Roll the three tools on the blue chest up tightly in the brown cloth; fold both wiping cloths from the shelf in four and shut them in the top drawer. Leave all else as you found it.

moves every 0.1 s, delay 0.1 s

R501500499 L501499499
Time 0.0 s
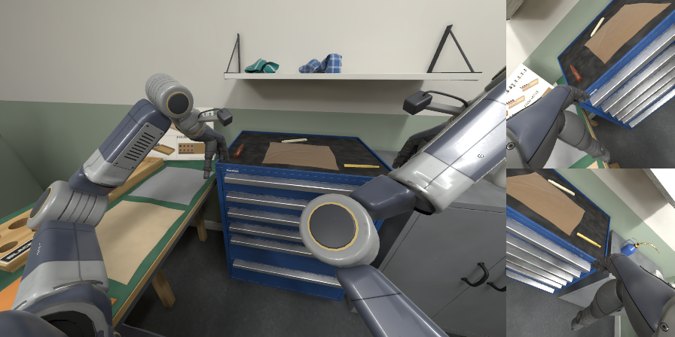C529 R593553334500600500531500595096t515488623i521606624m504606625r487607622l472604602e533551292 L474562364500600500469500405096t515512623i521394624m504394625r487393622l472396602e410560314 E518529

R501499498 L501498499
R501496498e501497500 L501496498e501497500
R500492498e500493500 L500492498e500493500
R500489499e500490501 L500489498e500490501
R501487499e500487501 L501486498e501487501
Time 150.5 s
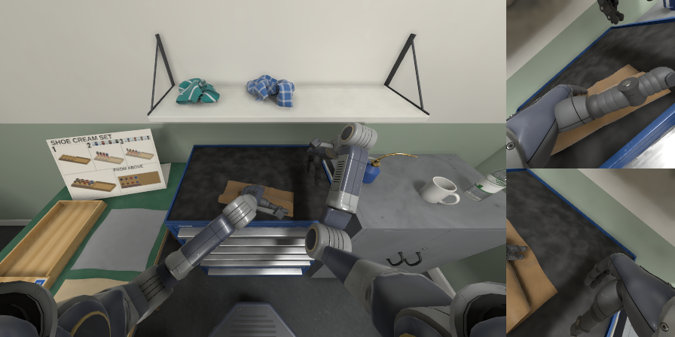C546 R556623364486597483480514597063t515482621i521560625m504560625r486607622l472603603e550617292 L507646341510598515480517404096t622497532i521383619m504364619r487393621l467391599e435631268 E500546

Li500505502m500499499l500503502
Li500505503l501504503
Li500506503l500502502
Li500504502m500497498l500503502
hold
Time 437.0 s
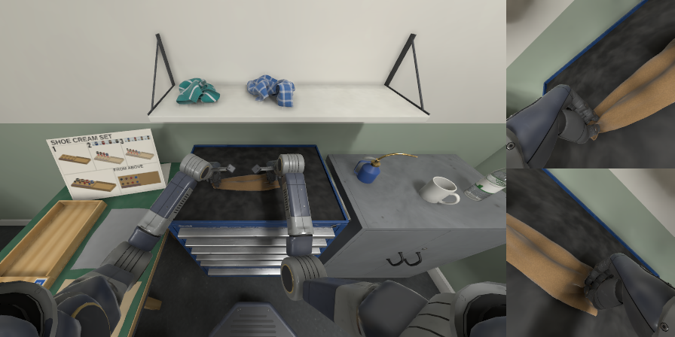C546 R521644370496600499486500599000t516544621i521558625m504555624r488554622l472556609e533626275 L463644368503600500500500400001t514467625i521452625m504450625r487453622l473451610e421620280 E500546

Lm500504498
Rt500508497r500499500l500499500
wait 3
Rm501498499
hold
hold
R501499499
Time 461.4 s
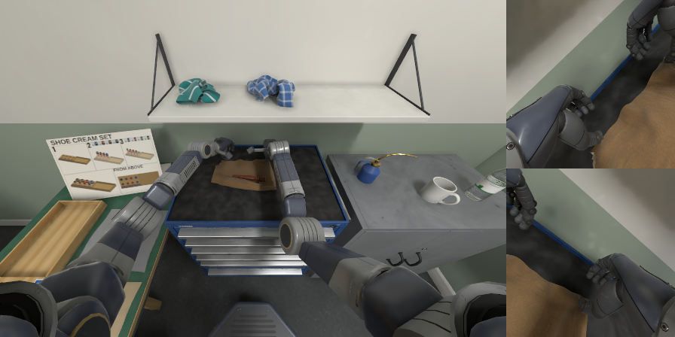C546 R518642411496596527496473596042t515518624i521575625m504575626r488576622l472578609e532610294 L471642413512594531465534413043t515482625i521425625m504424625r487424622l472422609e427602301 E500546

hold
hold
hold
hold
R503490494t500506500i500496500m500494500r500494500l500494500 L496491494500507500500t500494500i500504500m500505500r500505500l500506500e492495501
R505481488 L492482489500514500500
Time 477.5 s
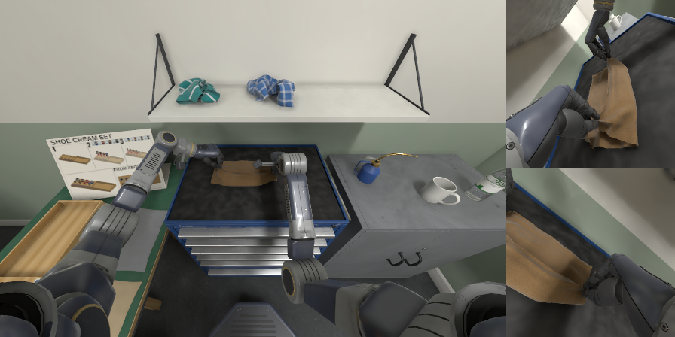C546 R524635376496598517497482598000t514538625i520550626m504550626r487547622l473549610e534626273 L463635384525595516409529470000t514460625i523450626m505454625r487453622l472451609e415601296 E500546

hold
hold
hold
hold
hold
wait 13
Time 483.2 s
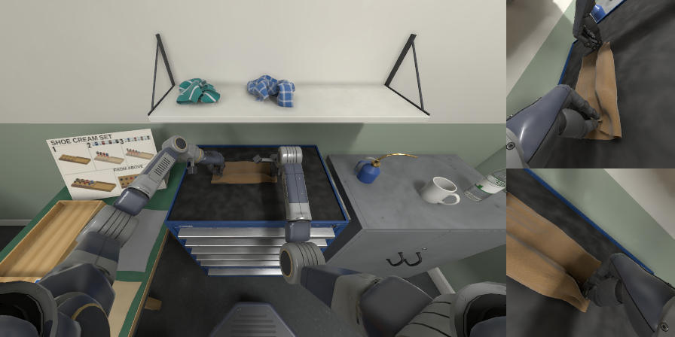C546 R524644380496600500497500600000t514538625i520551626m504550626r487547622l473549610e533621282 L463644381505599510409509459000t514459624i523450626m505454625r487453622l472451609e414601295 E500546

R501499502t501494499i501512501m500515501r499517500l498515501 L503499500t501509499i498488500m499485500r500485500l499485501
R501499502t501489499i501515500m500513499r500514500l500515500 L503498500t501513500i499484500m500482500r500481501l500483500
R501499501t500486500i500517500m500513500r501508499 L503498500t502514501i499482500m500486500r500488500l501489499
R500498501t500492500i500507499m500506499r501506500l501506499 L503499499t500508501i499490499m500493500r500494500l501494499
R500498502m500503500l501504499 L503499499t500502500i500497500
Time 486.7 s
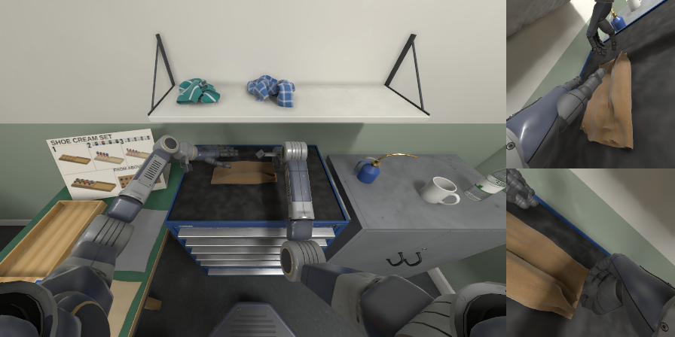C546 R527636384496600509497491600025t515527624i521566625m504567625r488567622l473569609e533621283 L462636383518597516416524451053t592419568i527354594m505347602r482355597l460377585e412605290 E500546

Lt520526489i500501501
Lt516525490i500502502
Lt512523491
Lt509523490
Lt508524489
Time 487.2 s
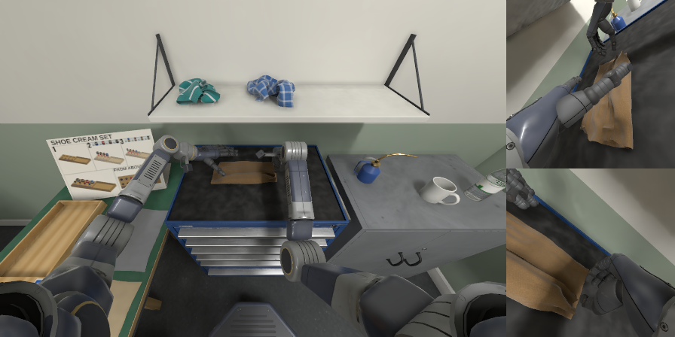C546 R527636384496600509497491600025t515527624i521566625m504567625r488567622l473569609e533621283 L462636383518597516416524451089t617455553i527356596m505347602r482355598l460377585e412605290 E500546

Lt506526487
R500499501501496500500t500508500i500495500m500492500r500495500l500495500 L502499496501497500500t503527487
R498498503502490501500t500510500m500490500 L505500491501493498500t500528486
R497498504503486501500t500504500i500495500m500495500r500495500 L507500488501489497500t499521489
R497498504504484501500t500504500i500495500m500496500r500495500l500496500e503497506 L509500487502488498500e495514482
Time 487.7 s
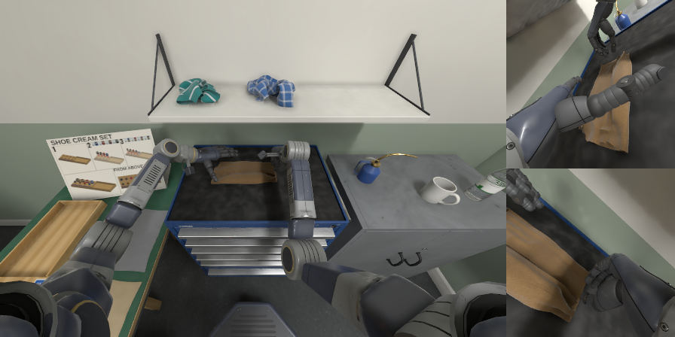C546 R526635385495599511484488598011t515534624i521562625m504559625r488562622l473564609e535620284 L464636380519596519422527443096t623495534i527356596m504347602r482355598l460377585e411609285 E500546

R497498504504484501500i500495500r500495500l500496500 L510500487502488498500
R497499504504484501500t500508498i500497499m500497499l500496500 L511500488501488497500
R496500503503484501500t500502500i500498500m500499500 L512501488501489497500
R496499502503484501500t500507498i500496499m500498499 L513502487502489497500
R496499501504484501500t500498501i500500501m500501501 L513501487502488497500
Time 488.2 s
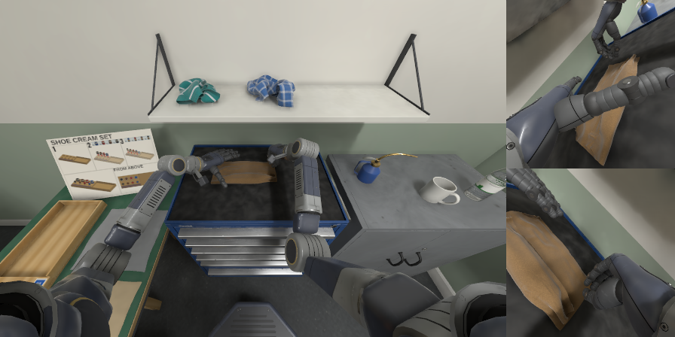C546 R523635388489598515454482587002t515539624i521556625m504556625r488557622l472559609e537618288 L470636374519595526439532428096t622498532i527356596m504347602r482355598l460377585e412618275 E500546

R496499499504484501500m500501500 L514501486501488498500
R495500498503484502500 L516502486501488499500
R494501499502484503500 L518504485501488499500
R494501500502484503500 L519505484501489499500
R493501499502484503500 L520506484502488499500
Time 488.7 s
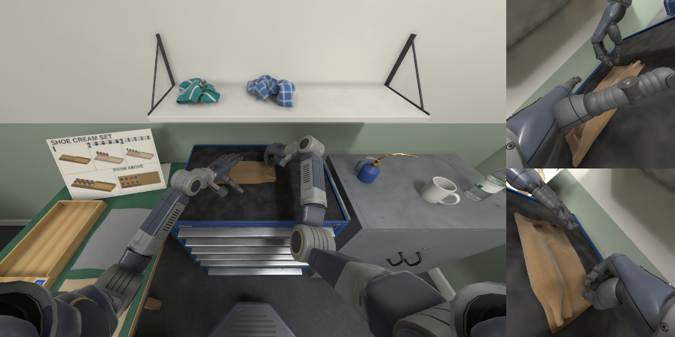C546 R519635388481597516431475568005t515537624i521557626m504557625r488557622l472559609e541615292 L478638366515593532458536417096t622498532i527356596m504347602r482355598l460377585e421627266 E500546

R493502499502485503500 L522507484502488499500
R493503499501485503500 L522508484501488499500
R493504499501484503500 L522509485501488499500
R494505499502484503500 L522510487502488499500
R496505499502484503500 L520510491502488499500
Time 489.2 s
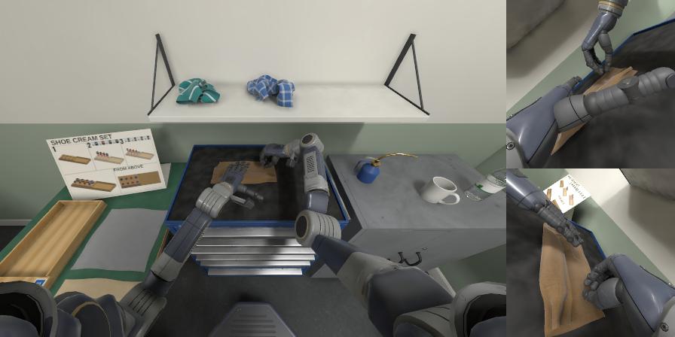C546 R515638388471595511415469543005t515537624i521557626m504557625r488557622l472559609e544608300 L490643359510592538480539410096t622498532i527356596m504347602r482355598l460377585e435634257 E500546

R497505499502484502500 L518510494501488499500
R498508498502487502500 L517511496501488499500
R499513495501493502500 L515512498501488499500
R500513495501497501500 L511509499501491499500
L505503499500496499500
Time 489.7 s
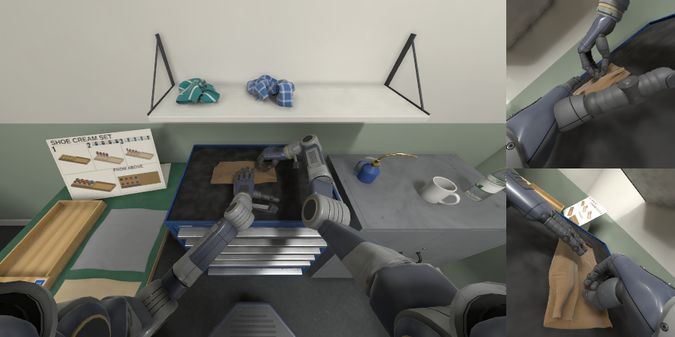C546 R513643387466594507409465524005t515537624i521557626m504557625r488557622l472559609e548602305 L499649357503591541500541409096t622498532i527356596m504347602r482355598l460377585e440634261 E500546

R499500498
L499499499500500500500
hold
R500499498
hold
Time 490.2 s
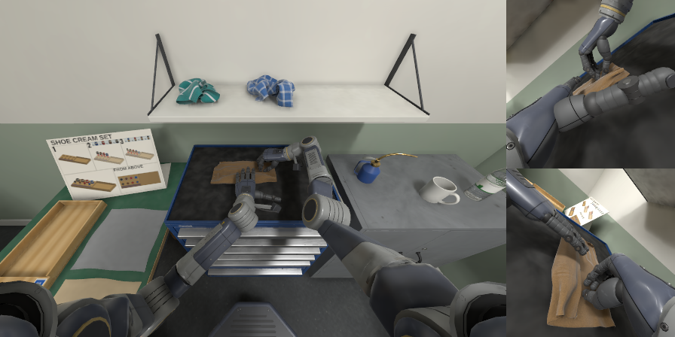C546 R513644387466594508409465524005t515538624i521557626m504557625r488557622l472559609e548602305 L499649357503591541501541409096t622498532i527356596m504347602r482355598l460377585e440634261 E500546

hold
hold
hold
R499499498
L499499499
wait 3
R500499497 L500503499
R500499496 L500506500
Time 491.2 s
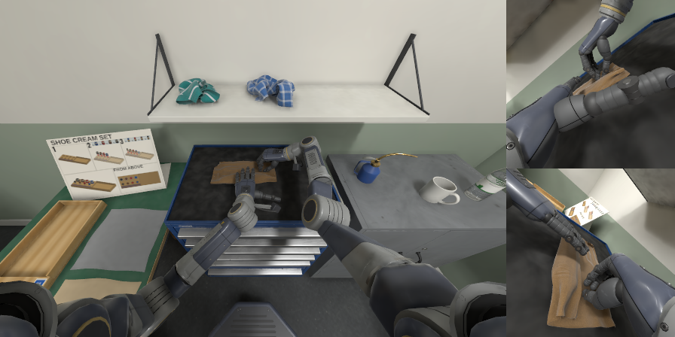C546 R513644387466594508409465524005t515537624i521557626m504557625r488557622l472559609e548602304 L499649358503591541501541409096t622498532i527356596m504347602r482355598l460377585e440634261 E500546

R499499496 L500507500
R499499496 L500507500
R500499496 L499507500
R500499496 L500507500
R500500496 L500507499
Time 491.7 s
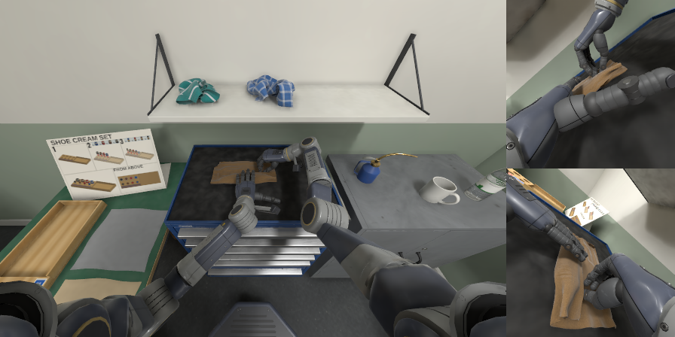C546 R513644386466594508409465524005t515537624i521557626m504557625r488557622l472559609e547604303 L499654358503591540501540409096t622498532i527356596m504347602r482355598l460377585e441634260 E500546

R500500496 L500506499
L499503499
Rt500499500 L500501499
hold
hold
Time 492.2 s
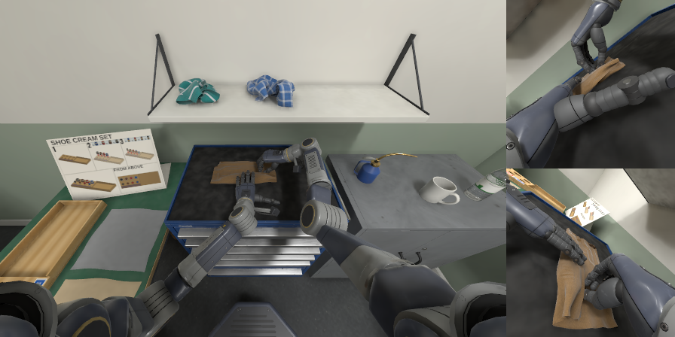C546 R513644385466594508409465524005t515538624i521557626m504557625r488557622l472559609e547605302 L499656358503591541501541409096t622498532i527356596m504346601r482355598l460377585e441634259 E500546

Rt499498500
hold
L500500499500500498500
R500499498t500499501 L501500499500500496500
Rt500499501 L501501501500500495500e497499503
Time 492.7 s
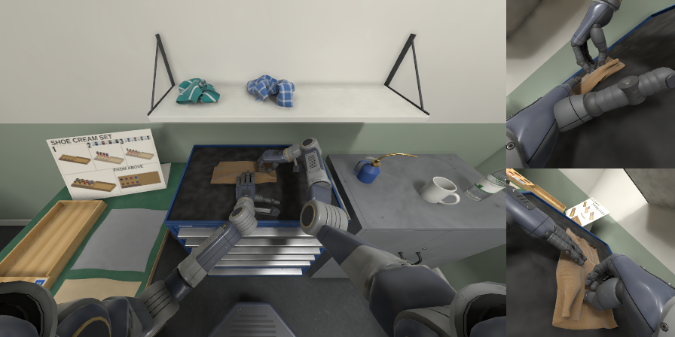C546 R513644385466594508409465524006t515537624i521557626m504557625r488557622l472559609e547605302 L499656358505591541502541409096t622498532i527356596m504346601r482355597l460377585e441635259 E500546

L501501504
L500502506
R500500501 L500502507499500500500
R500500502 L500502507
R500500502 L500502508
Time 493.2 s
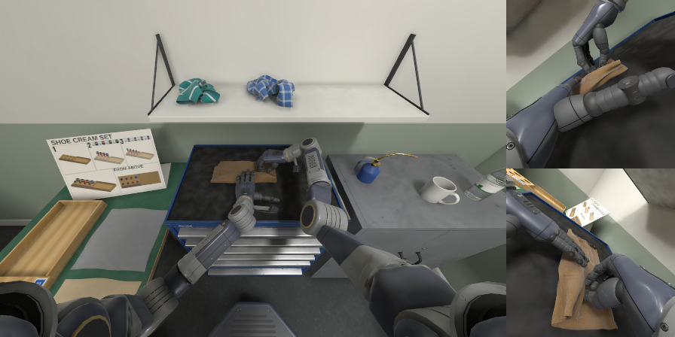C546 R513644385466594508409465524006t515537625i521557626m504557625r488557622l472559609e547604303 L500656362508591542503541409096t622498532i527356596m504346602r482354597l460376584e440633262 E500546

R500500502t500499500 L500502508
R500500502 L500502507
R500499502 L500501505
hold
hold
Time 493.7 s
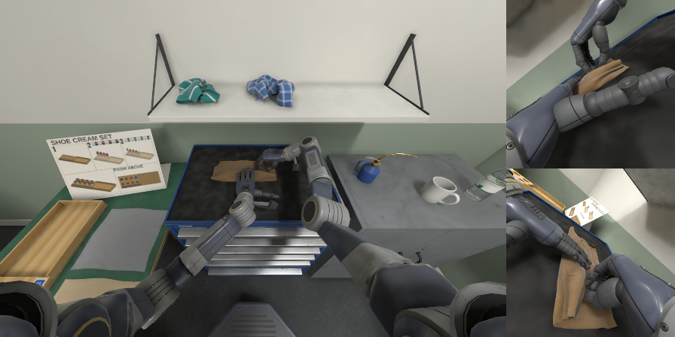C546 R513644387466594508409466524006t515537624i521557626m504557625r488557622l472559609e548602305 L500657365508591541503541409096t622498532i527356596m504346602r482354597l460376584e439632266 E500546

hold
R499499500 L500501502
R500499502 L500502506
R500499503 L500502508
R501497504 L500501508
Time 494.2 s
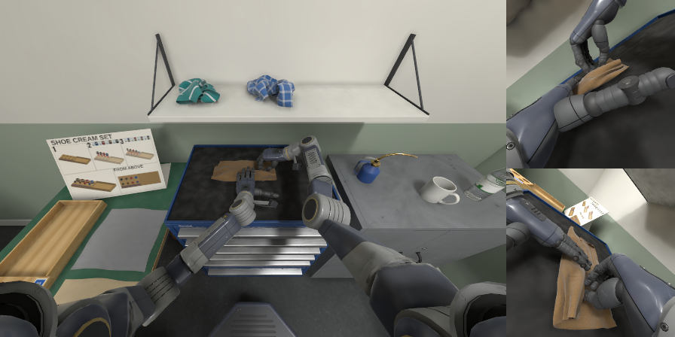C546 R513643388466594508409465524006t515536624i521557626m504557625r488557622l472559609e549600306 L500657367508591541503541409096t622498532i527356596m504346602r482354597l460376584e440632268 E500546

R507491503500501500500 L499501508
R515484502500502500500t500501500 L500501507
R521485500500502500500 L500501507
R523490499500503500500 L500501507
R524494498500503500500 L500502508
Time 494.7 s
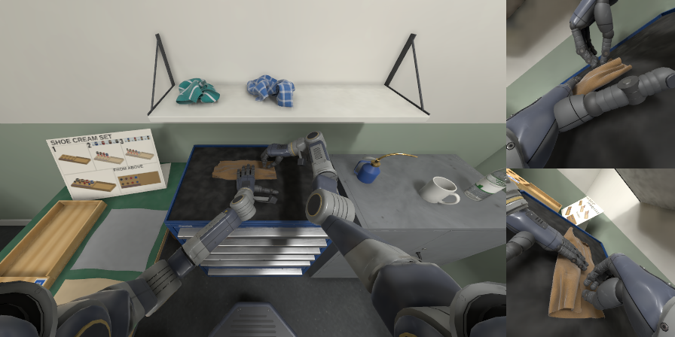C546 R520638390467594508410466527005t515537625i521557626m504557625r488557622l472559609e552599306 L499658372507591541504541409096t622498532i527356596m504347602r482355597l460376583e440630272 E500546

R525496498500503500500 L500502508
R525497498500503500500 L500501508
R523498497500503500500 L500501507
R514498497
hold
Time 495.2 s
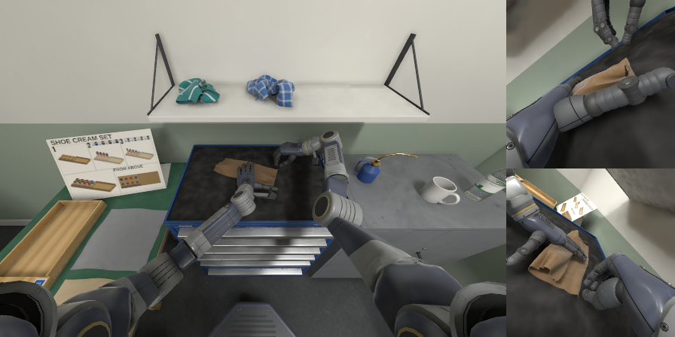C546 R534637389467594511412465532005t515537624i521557626m504557625r488557622l472559609e556601305 L499659376507591541504541409096t622498532i527356596m504347602r482355597l460376584e440629275 E500546

hold
hold
hold
L501500504
L502501508
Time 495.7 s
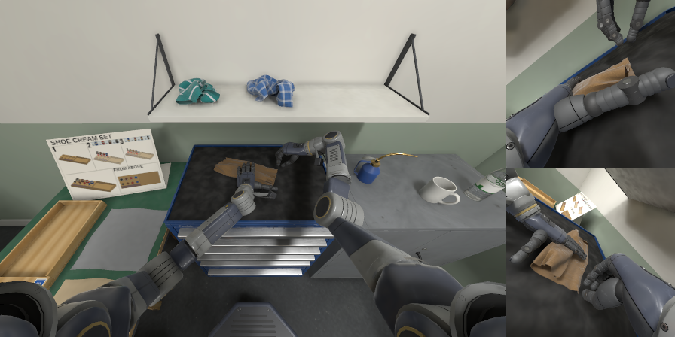C546 R534636389467594510412465532005t515537624i521557626m504557625r488557622l472559609e556601305 L500659376508591541504541409096t622498532i527356596m504347602r482355597l460376584e440628276 E500546

L502501509
L502501509
L503502509
L503502508
L501502505
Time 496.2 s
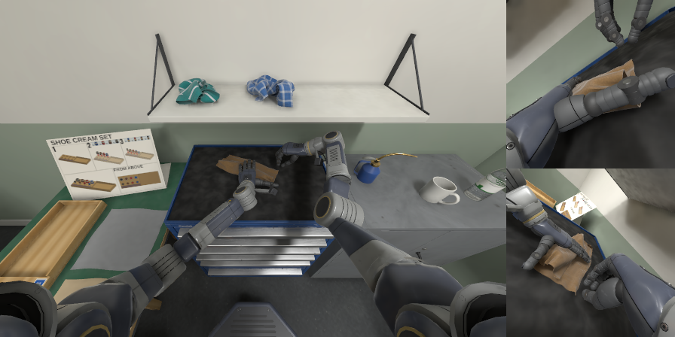C546 R534636389467594510412465532005t515537624i521557626m504557625r488557622l472559609e556601305 L501659382507591541503541409096t622498532i527356596m504347602r482355597l460376583e442626281 E500546

hold
hold
hold
hold
L499492499
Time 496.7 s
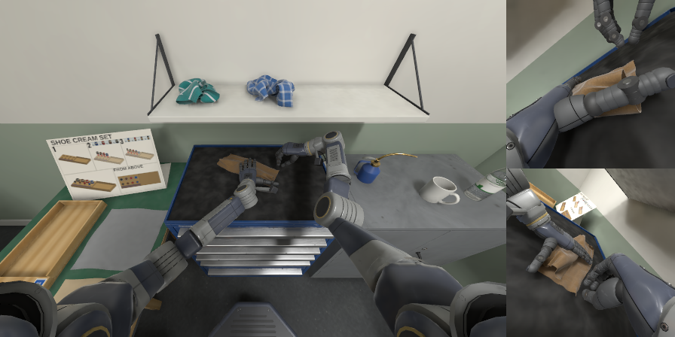C546 R534636389467594510412465532005t515537624i521557626m504557625r488557622l472559609e556601305 L501659383507591542503541409096t622498532i527356596m504347602r482355597l460376583e442625281 E500546

L499481498
L498476497e494496505
L497477493499502500500
L495478490497506501500
L494480487495511501500
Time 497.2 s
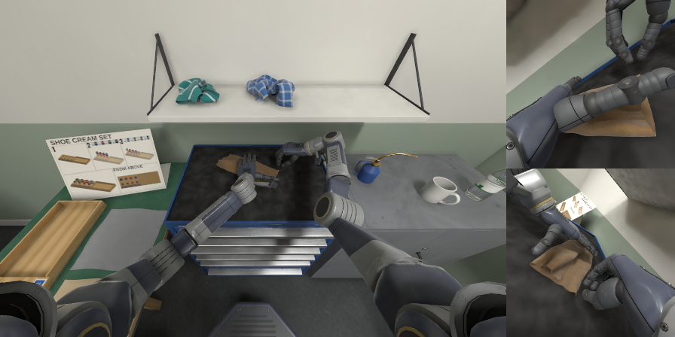C546 R534636389467594510412465532005t515537624i521557626m504557625r488557622l472559609e556601305 L500648380509592539499539408096t622498532i527356596m504347602r482355597l460377585e439625281 E500546

L493483484495512501500
L492485483495511501500
L491488481495511502500
L490490480496510502500
L490493479496509501500
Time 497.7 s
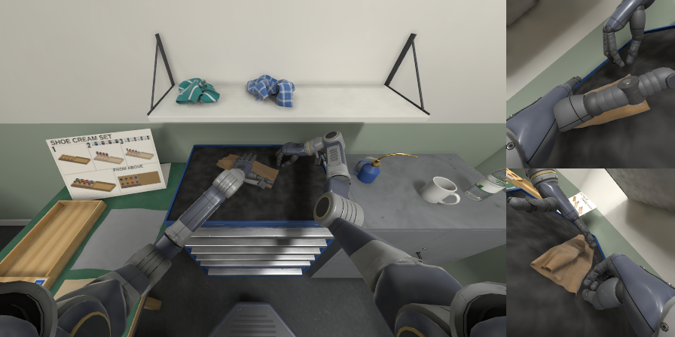C546 R534637389467594510412465532005t515537624i521557626m504557625r488557622l472559609e556601305 L496641370513595528478530407096t622498532i527356596m504347602r482355597l460377585e431625278 E500546

L491494479496509501500
L490496479496508501500e487500492
L490498480496507501500
L494499488
L499499496499501500500
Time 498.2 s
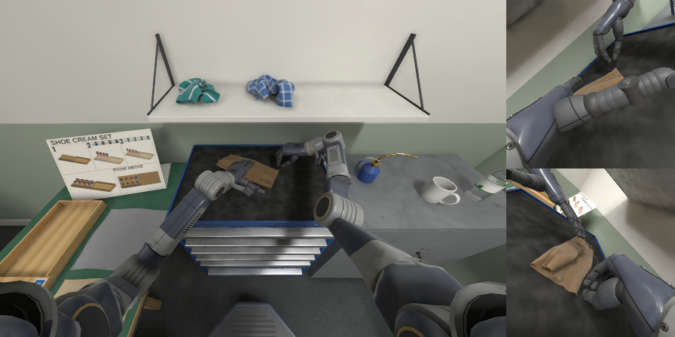C546 R534636389467594510412465532005t515537624i521557626m504557625r488557622l472559609e557601305 L491639360515597520466525409096t622498532i527356596m504347602r482355597l460377585e426626272 E500546

hold
hold
L504504500502501501500
L509509501504503503500
L511511501505504504500
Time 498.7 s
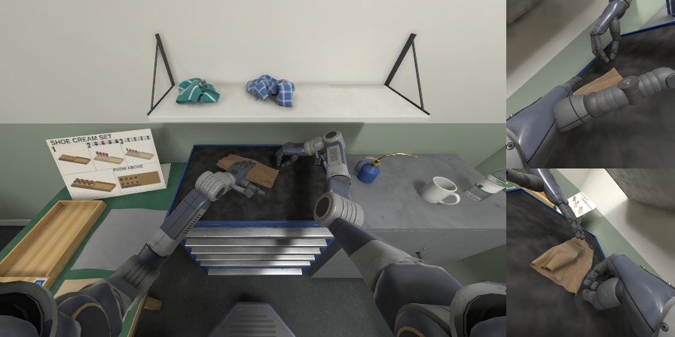C546 R534636389467594510412465532005t515537624i521557626m504557625r488557622l472559609e557601305 L493641361514597522463526411096t622498532i527356596m504347602r482355597l460377585e426626272 E500546

L510512501505503504500
L509513500505503504500
L508513500505503504500
L505514500506504504500
L503515499506504504500
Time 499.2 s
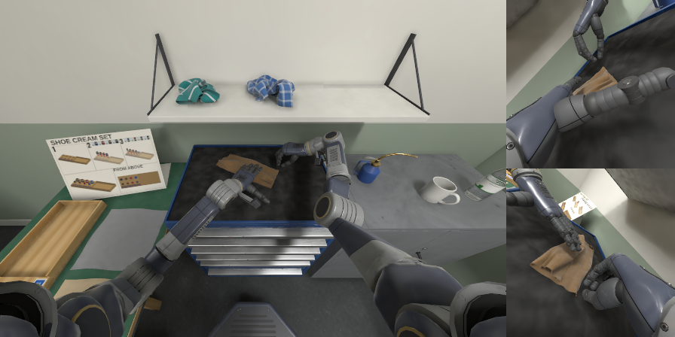C546 R534637389467594510412465532005t515537624i521557626m504557625r488557622l472559609e556601305 L498649362508595531455531416096t622498532i527356596m504347602r482355597l460377585e428628270 E500546

L501515499
L500514498501500501500
L500508499
hold
hold
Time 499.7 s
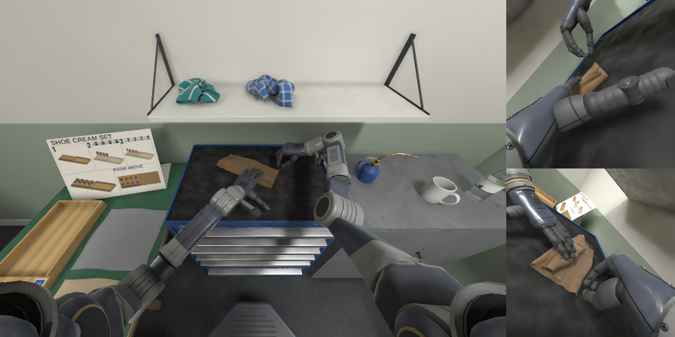C546 R534637389467594510412465532005t515537624i521557626m504557625r488557622l472559609e556601305 L498654362506594534453533418096t622498532i527356596m504347602r482355597l460377585e430630267 E500546

hold
L499501499
L499502499
hold
hold
L500501499
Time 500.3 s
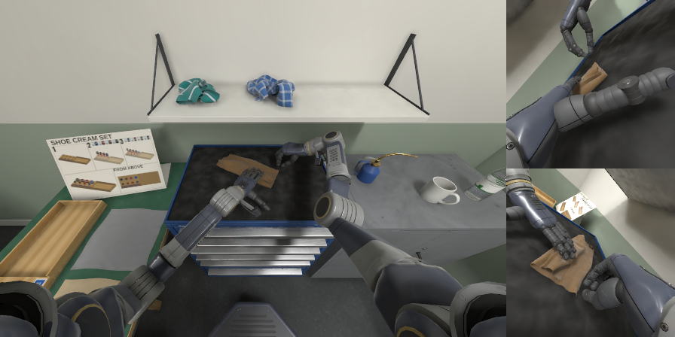C546 R534636389467594510412465532005t515537624i521557626m504557625r488557622l472559609e556601305 L498655362506594534453533418096t622498532i527355595m504347602r482354596l460377585e430630267 E500546

hold
hold
L501501501
L502501504
L503501506
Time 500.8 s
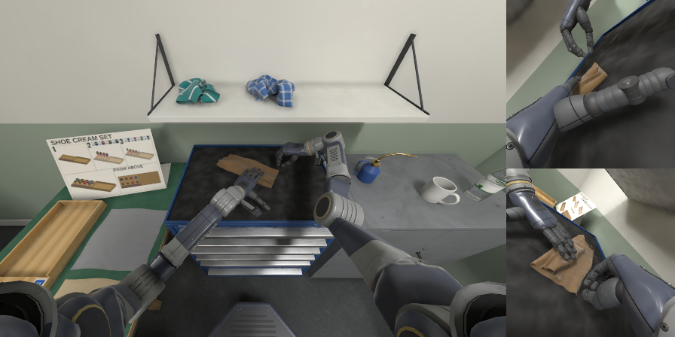C546 R534636389467594510412465532005t515537624i521557626m504557625r488557622l472559609e556601305 L499655363506594534453533418096t622498532i527355595m504347602r482354596l460377585e430629268 E500546

L504501506
L503501506
L503501505
L502500503
hold
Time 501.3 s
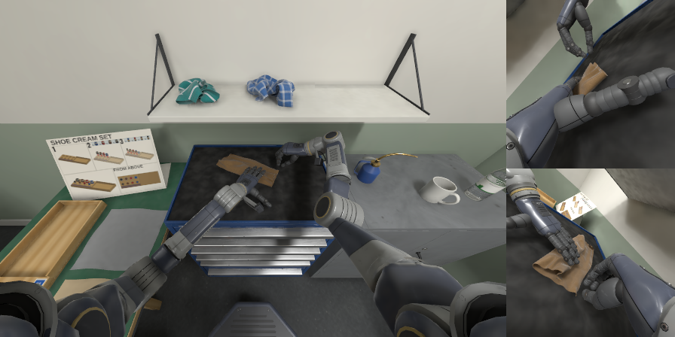C546 R534636389467594510412465532005t515537624i521557626m504557625r488557622l472559609e556601305 L500656367506594534453532418096t622498532i527356596m504347602r482355597l460377585e430628272 E500546

hold
hold
hold
L501501500
L502502502
L502502504
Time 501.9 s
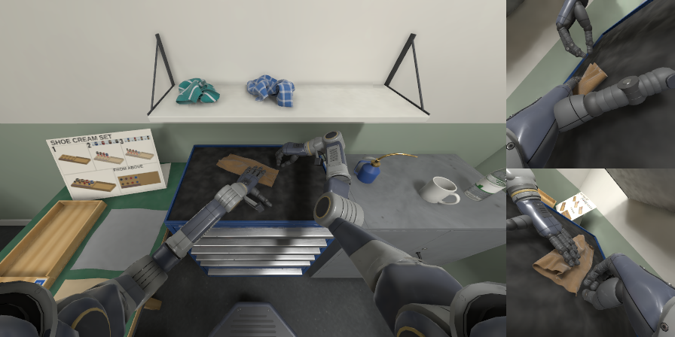C546 R534636389467594510412465532005t515537624i521557626m504557625r488557622l472559609e556601305 L501656367506594534453533418096t622498532i527356596m504347602r482355597l460377585e431627273 E500546

L502502505e499494511
L503501506
L503501506
L504502505
L503502505
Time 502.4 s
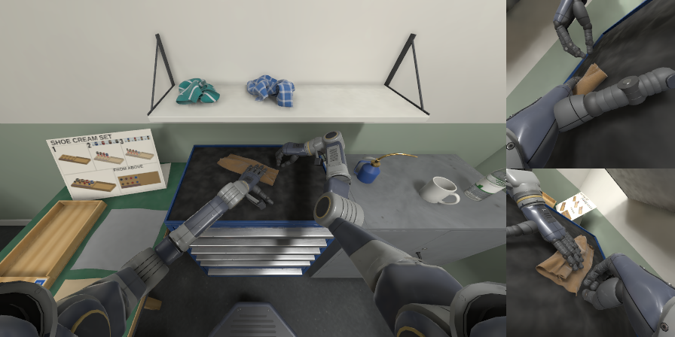C546 R534637389467594510412465532005t515537624i521557626m504557625r488557622l472559609e556601305 L503657371506594534453533418096t622498532i527356596m504347602r482355597l460376584e431625277 E500546

L502501503
hold
hold
hold
hold
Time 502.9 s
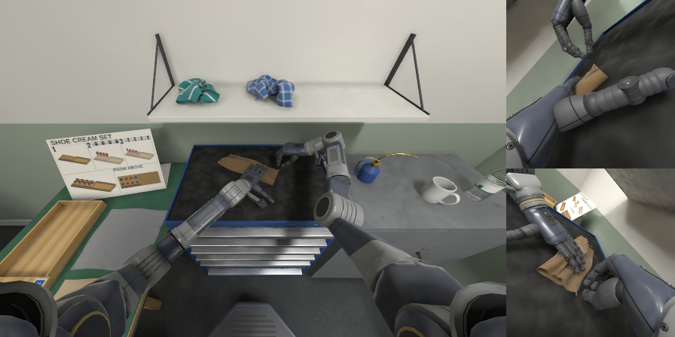C546 R534637389467594510412465532005t515537624i521557626m504557625r488557622l472559609e556601305 L503657372506594534453533418096t622498532i527356596m504347602r482355597l460376584e432625279 E500546

hold
hold
L497500495
L496499492
L495498491
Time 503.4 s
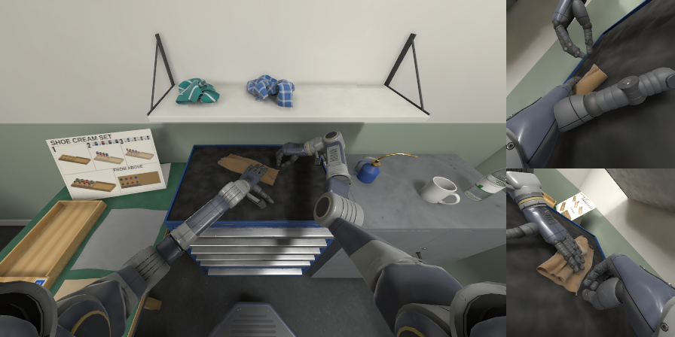C546 R534637389467594510412465532005t515537624i521557626m504557625r488557622l472559609e556601305 L502657370506594534453533418096t622498532i527356596m504347602r482355597l460376584e431626277 E500546

L496498491
L496498491
L496498491
L495498492
L496497492
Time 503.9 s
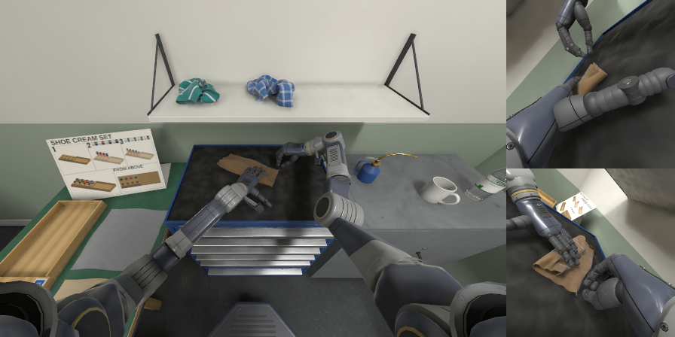C546 R534637389467594510412465532005t515537624i521557626m504557625r488557622l472559609e556601305 L500656366506594534453533418096t622498532i527356596m504347602r482355597l460377585e430628272 E500546

L496497492
L496498492
L496498492
L496498493
hold
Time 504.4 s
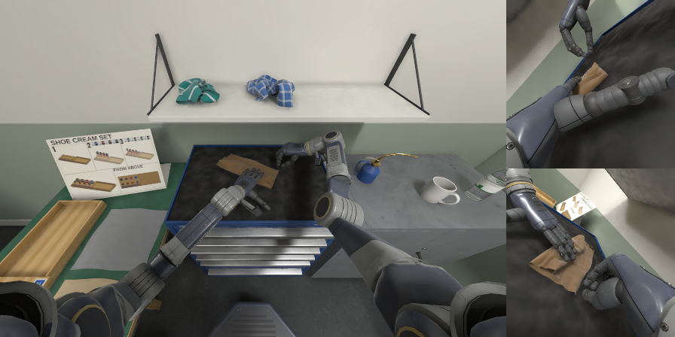C546 R534637389467594510412465532005t515537624i521557626m504557625r488557622l472559609e556601305 L498655362506594534453533418096t622498532i527356596m504347602r482354597l460377585e429630268 E500546

hold
hold
hold
L498499496
L496498492
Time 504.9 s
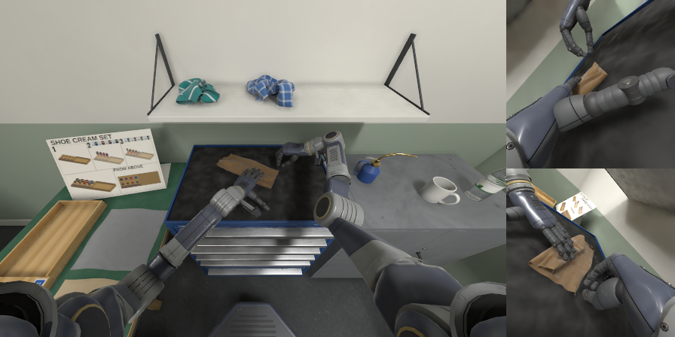C546 R534637389467594510412465532005t515537624i521557626m504557625r488557622l472559609e556601305 L498655362506594534453532418096t622498532i527356596m504347602r482354597l460377585e429630267 E500546

L496498491
L496498491
L496498491
L496497492
L496499492
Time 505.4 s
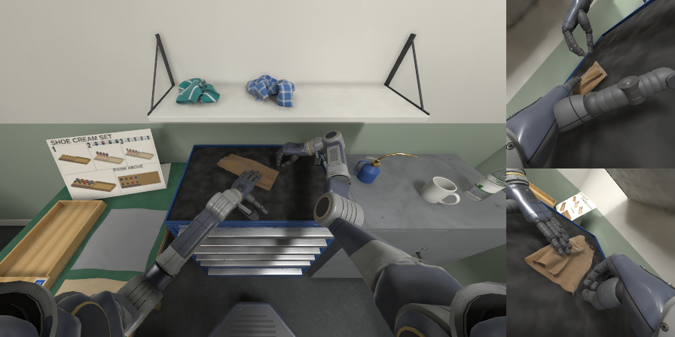C546 R534637389467594510412465532005t515537624i521557626m504557625r488557622l472559609e556601305 L496654357506594534453533418096t622498532i527356596m504347602r482355597l460377585e430632261 E500546

L496499492
L497499494
hold
hold
hold
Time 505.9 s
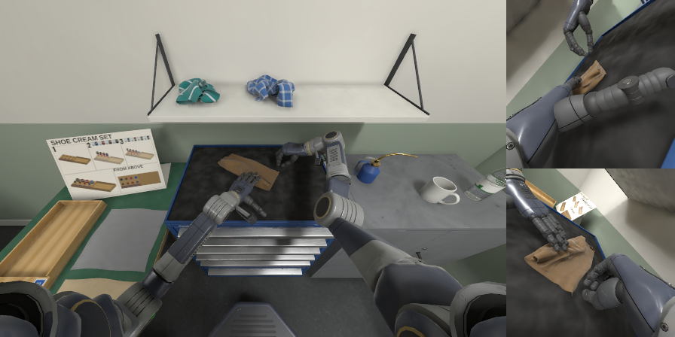C546 R534637389467594510412465532005t515537624i521557626m504557625r488557622l472559609e556601305 L495654356506594534453532418096t622498532i527356596m504346602r482355597l460377585e430633258 E500546

hold
hold
L498487499e492495511
L497475501499501500500e489492519
L497474509498501499500e489488528
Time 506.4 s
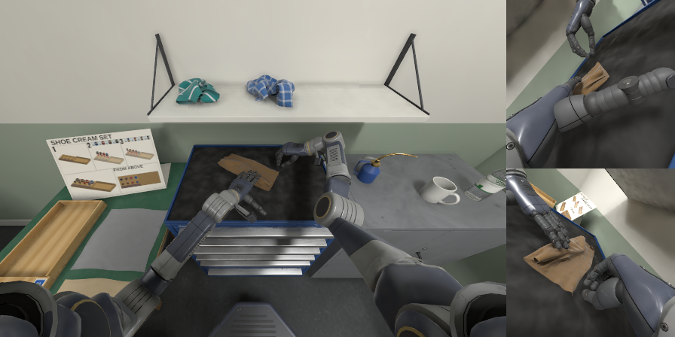C546 R534636389467594510412465532005t515537624i521557626m504557625r488557622l472559609e556601305 L494648356506594533452532418096t622498532i527356596m504347602r482355597l460377585e428631262 E500546

L499479518497501499500
L499483525497500499500
L499485527497500499500
L499487527498501499500
L499487527498501499500
